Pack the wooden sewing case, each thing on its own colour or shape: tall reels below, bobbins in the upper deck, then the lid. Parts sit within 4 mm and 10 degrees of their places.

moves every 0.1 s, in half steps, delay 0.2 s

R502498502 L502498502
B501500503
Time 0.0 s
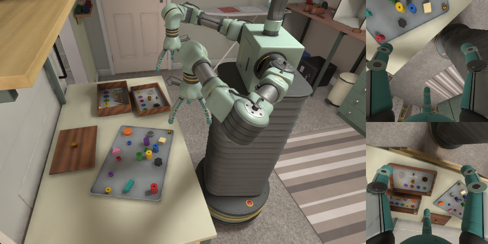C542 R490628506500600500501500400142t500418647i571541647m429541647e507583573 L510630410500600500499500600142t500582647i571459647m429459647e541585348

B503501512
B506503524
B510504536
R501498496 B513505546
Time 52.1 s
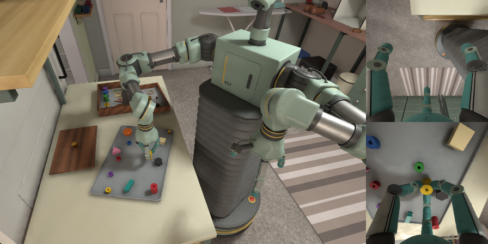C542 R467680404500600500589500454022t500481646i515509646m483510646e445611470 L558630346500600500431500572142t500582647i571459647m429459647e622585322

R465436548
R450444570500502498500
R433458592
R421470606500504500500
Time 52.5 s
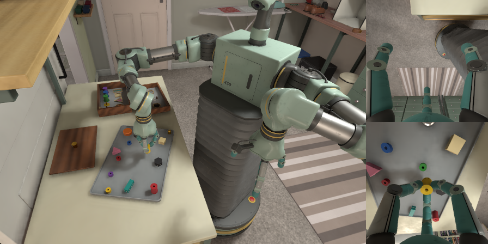C542 R465671407499600500589500454022t500481646i515509646m483510646e443606474 L558630346500600500431500572142t500582647i571459647m429459647e622585322

R416482616500504500500
R413488620500504500500
R413492620500504500500
R411492619500504500500
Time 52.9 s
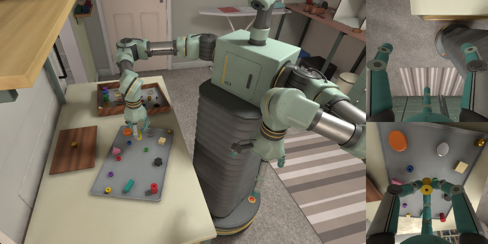C542 R453666422500600500588500453022t500481646i515509646m483510646e441601492 L558630346500600500431500572142t500582647i571459647m429459647e622585322

R411494619500504500500
R411494619500504500500
R411494621500504500500
R413492622502506502500
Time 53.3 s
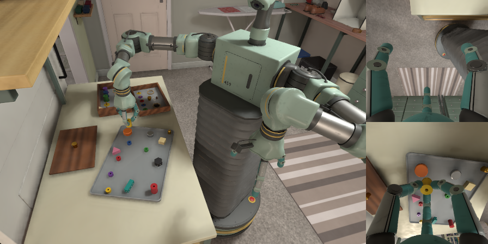C542 R439665441501600500587499451022t500481646i515509646m483510646e444600511 L558630346500600500431500572142t500582647i571459647m429459647e622585322

R413492620
R413492620502506500500
R413494620500504500500i488492493
R413494620500504500500
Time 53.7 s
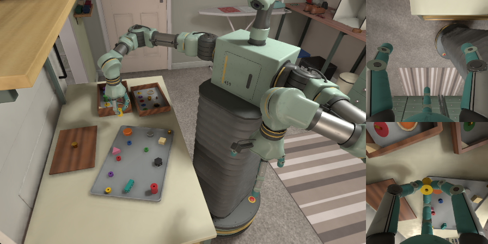C542 R425664460500600500586500449022t500481646i515509646m483510646e449598526 L558630347500600500431500572142t500582647i571459647m429459647e622585322

R413496620500504502500e517494537
R416500616e511494524
R421510608e508496515
R433520594502502502500
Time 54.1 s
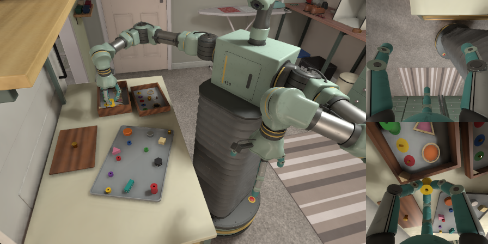C542 R410664479501600500584499447022t500481646i515508646m483510646e453598535 L558630347500600500431500572142t500582647i571459647m429459647e622585322

R450532570
R470536546
R485532524
R495522509
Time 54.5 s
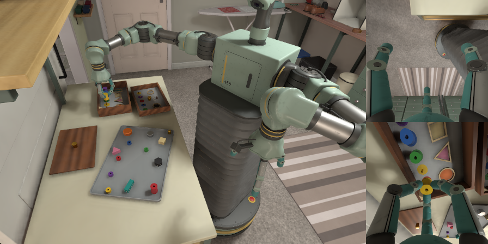C542 R399667495500600500584500445022t500481646i515508646m483510646e454598537 L558630347500600500431500572142t500582647i571459647m429459647e622585322

R500512502
hold
hold
hold
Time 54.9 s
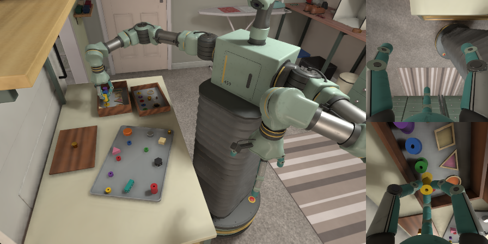C542 R396672498500600500584500445022t500481646i515508646m483510646e454599537 L558630347500600500431500572142t500582647i571459647m429459647e622585322

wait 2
R504496499
R504494497
hold
R504494499
Ri488493494
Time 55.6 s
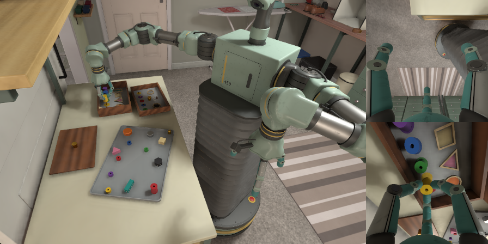C542 R396672497500600500584500445022t500481646i515508646m483510646e454599537 L558630347500600500431500572142t500582647i571459647m429459647e622585322

hold
hold
R504498501
R504502503
R504506503
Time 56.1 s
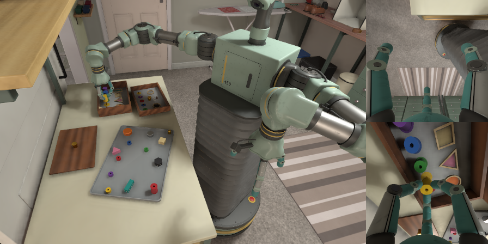C542 R397672497500600500584500445022t500481646i515509646m483510646e454599537 L558630347500600500431500572142t500582647i571459647m429459647e622585322

R504510503
R504512501
R504512501
R502512500
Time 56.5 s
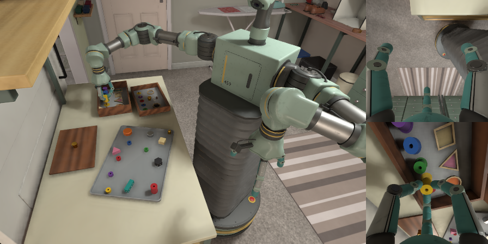C542 R397673498500600500584500445022t500481646i515509646m483510646e454599537 L558630347500600500431500572142t500582647i571459647m429459647e622585322

R502512500
R504512501
R504510501
R504510501m513491493
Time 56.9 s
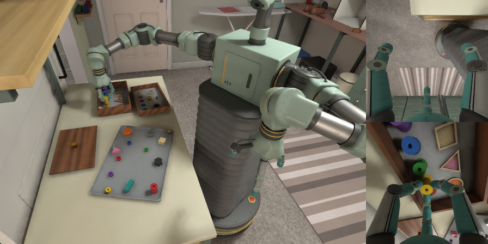C542 R397675497500600500584500445022t500481646i515509646m483510646e454600536 L558630347500600500431500572142t500582647i571459647m429459647e622585322

R504510501
R504508501
R502504500
hold
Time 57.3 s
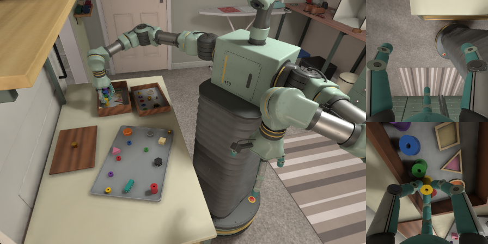C542 R397678497500600500584500445022t500481646i515509646m483510646e454601536 L558630347500600500431500572142t500582647i571459647m429459647e622585322

hold
hold
Rt500507497i493496497m509495496
Rt500501500i499499500m502499500
Rt500499500i501501500m499500500
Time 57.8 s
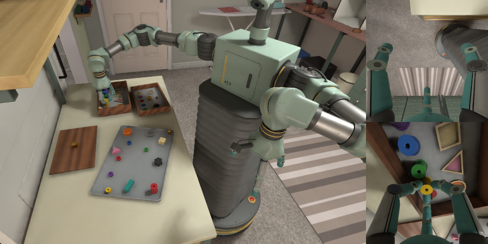C542 R397679497500600500584500445022t500481646i515509646m483509646e453601536 L558630347500600500431500572142t500582647i571459647m429459647e622585322

Rt500498500i502501500m498501500
Rt500497499i503502499m497501499
Rt500496500m497502500
Rt500497500i504502500m498501500
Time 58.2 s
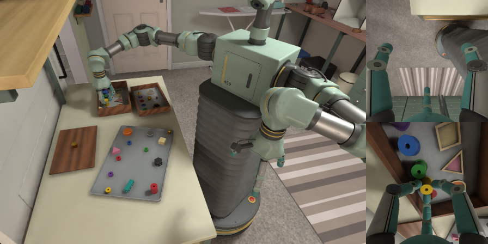C542 R397679498500600500584500445026t500479647i517510647m481511647e453601536 L558630347500600500431500572142t500582647i571459647m429459647e622585322

hold
Rt500496500i505503500m497502500
R504494501
R504490501i503502500
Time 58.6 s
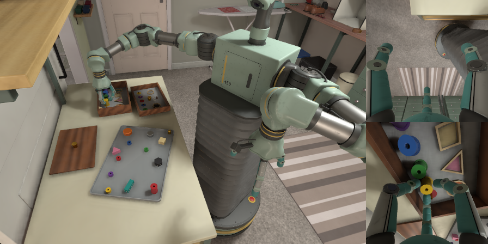C542 R397679498500600500584500445033t500475647i521512647m478512647e453601536 L558630347500600500431500572142t500582647i571459647m429459647e622585322

R504484501
R504476501m499501500
R504466499
R507458491t500499500
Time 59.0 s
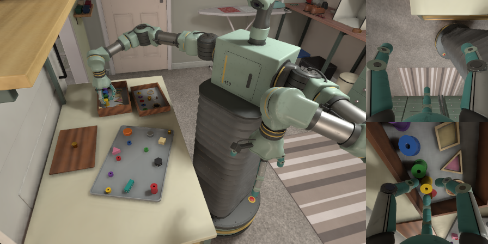C542 R397677498500600500584500445040t500472647i524514646m476514647e454601536 L558630347500600500431500572142t500582647i571459647m429459647e622585322

R517454476
R531456452500498500500
R549462422500496500500
R564472396500492500500
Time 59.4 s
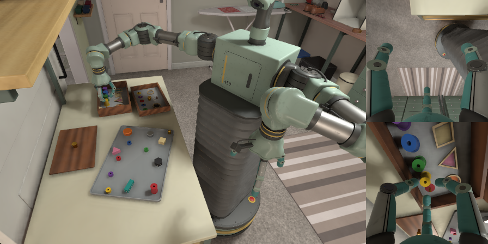C542 R398672496500600500584500445041t500471647i524514646m475514647e454599537 L558630347500600500431500572142t500582647i571459647m429459647e622585322

R575482379500490500500
R580490373500488500500
R580496369498488498500e468496437
R582498370498486498500e467500427
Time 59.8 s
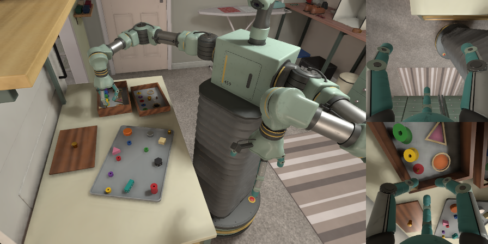C542 R407668479500600500586501449041t500471647i524514646m475514647e452599534 L558630347500600500431500572142t500582647i571459647m429459647e622585322

R582498370498486500500
R582498370500484500500
R582498370500484500500
R582498368500484500500
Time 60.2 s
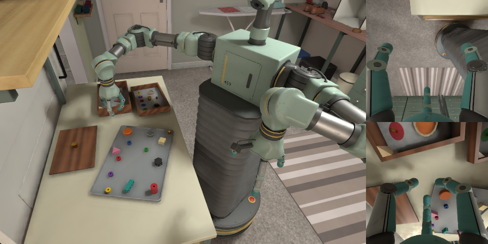C542 R420668458500600500590500456041t500471647i524514646m475514647e448599525 L558630347500600500431500572142t500582647i571459647m429459647e622585322

R582498368498484500500
R582498368498484500500
R582498370500482500500
R582498370500482500500
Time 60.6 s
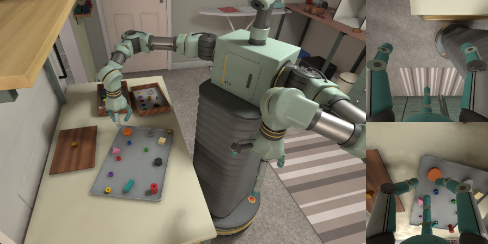C542 R432668437500600500593500464041t500471647i524514646m475514647e443600509 L558630346500600500431500572142t500582647i571459647m429459647e622585322

R580498369500482500500
R580498369498484500500
R580498369498484500500e517504359
R582498370498484500500e525500360
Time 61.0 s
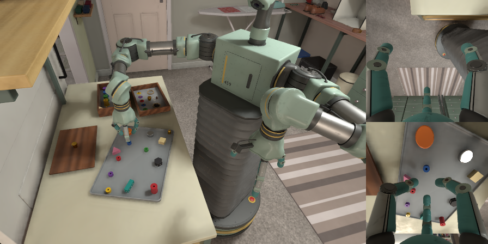C542 R445668416500600500596500473041t500471647i524514646m475514647e441601489 L558630346500600500431500572142t500582647i571459647m429459647e622585322

R582498370500484500500
R582498372500486500500
R580498371500486500500
R580500371498488500500
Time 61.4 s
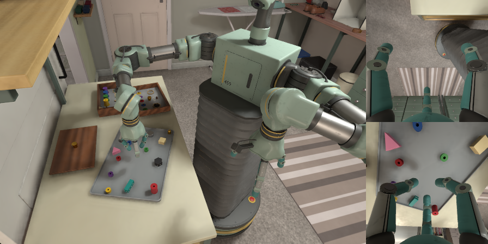C542 R457668395500600500598500481041t500471647i524514646m475514647e444601467 L558630346500600500431500572142t500582647i571459647m429459647e622585322

R578504373498488500500
R574510383498490500500
R561518403
R546522431498496500500
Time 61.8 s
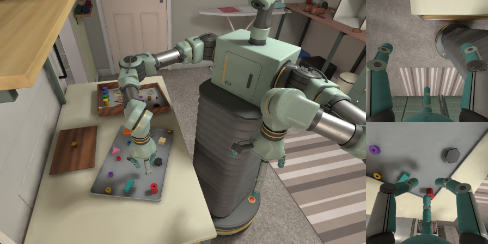C542 R470669374500600500599500488041t500471647i524514646m475514647e453602445 L558630346500600500431500572142t500582647i571459647m429459647e622585322

R525522461
R512518483
hold
hold
